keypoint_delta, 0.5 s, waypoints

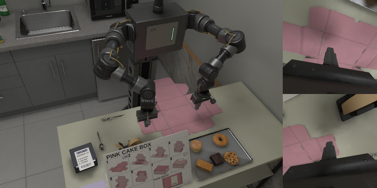R 82 1105 832, 3 100 2, -96 4 -28, 0. L 402 1105 976, -3 100 -1, -91 -3 -41, 0. Base. Camera 1194, 3 71 70, 100 -5 0

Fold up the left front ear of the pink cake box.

R504522458493501495493500496 L530521469507501501507500501
